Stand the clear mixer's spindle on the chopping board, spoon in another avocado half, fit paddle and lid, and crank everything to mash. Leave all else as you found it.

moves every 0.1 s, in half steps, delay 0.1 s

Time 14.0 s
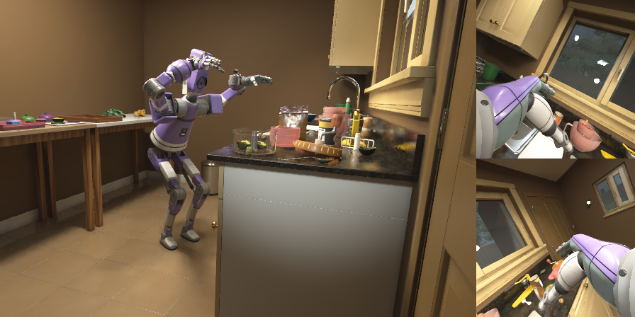C511 R476459684590537476488470406096t515488623i521606624m504606625r487607622e388492680 L541473771558531424419537454096t515512623i521394624m504394625r487393622e501481869

hold
R500496500 L500496500
R499484502e502490501 L499484502e504492500
R498470503e501476503 L496470502e504480500
R498458503e500466504 L498458503e503466499
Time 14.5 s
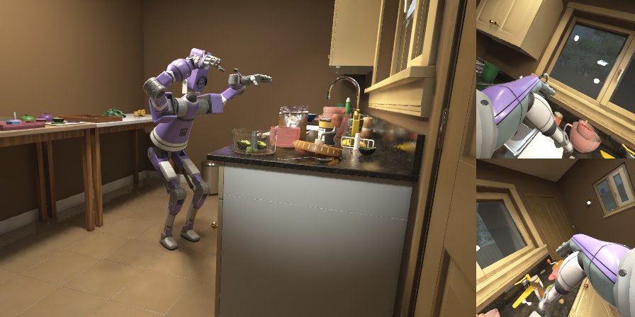C511 R476457684590537476488469406096t515488623i521606624m504606625r487607622e388492681 L541471771558531424419537454096t515512623i521394624m504394625r487393622e501480869

R499450502e501460505 L499450502e500458500
R500446500e500456507 L500448500498500499500e498454499
R500452500498500499500e499460506 L500454500e498456499
R500454500e497460505 L500454500e497456501
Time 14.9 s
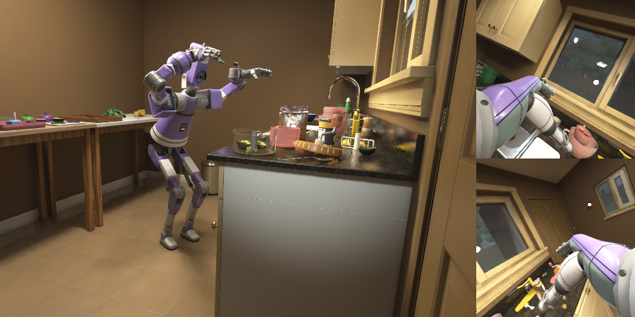C511 R476446685590537476488469406096t515488623i521606624m504606625r487607622e388483682 L541460772558530424420537453096t515512623i521394624m504394625r487393622e501472869

R500456500e497460505 L500454500e497456501
R498458499e497460505 L500456500e497456501
R498458499e497460505 L500458500e497456501
R500456500e497458505 L500458500e498456499
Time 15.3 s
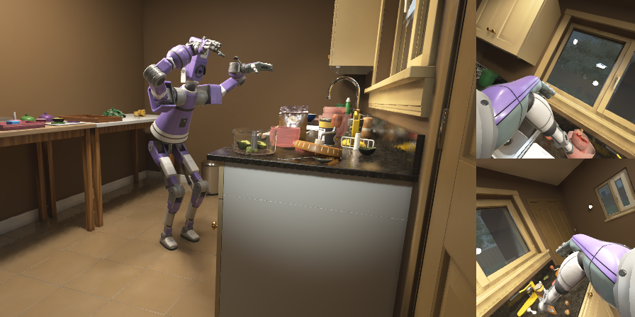C511 R475437685590536476488469406096t515488623i521606624m504606625r487607622e388475683 L541451772558530424420537453096t515512623i521394624m504394625r487393622e500463869

R500456500e499458506 L500456500e498456499
R500456500e499458506 L500456500e498456499
R501458498e500460504 L501458498e498458499
R503460499e500460504 L501460498e498456499
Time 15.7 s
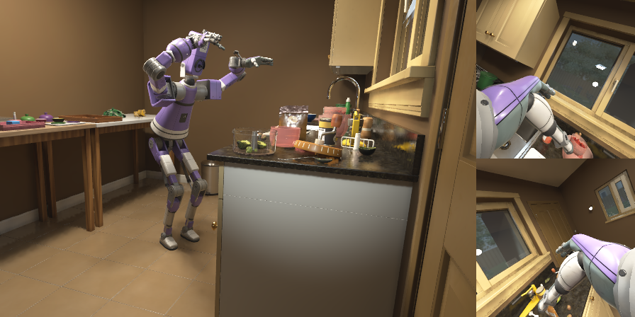C511 R475428684590536476488469406096t515488623i521606624m504606625r487607622e387466684 L541442772558530424420537453096t515512623i521394624m504394625r487393622e500454869

R503466499e496462502 L501466498e500458500
R501476498502500501500e495468501 L501474498502500501500e502464501
R502492497 L503490499e503482499
Le503496499
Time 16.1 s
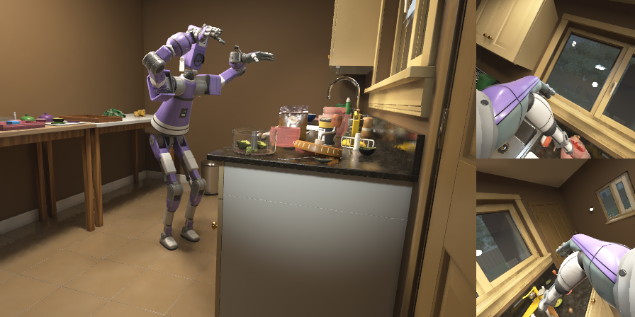C511 R476422684590537476488469406096t515488623i521606624m504606625r487607622e387458685 L541435771558531424419537454096t515512623i521394624m504394625r487393622e500445869

L501502498
hold
hold
hold
R502500501
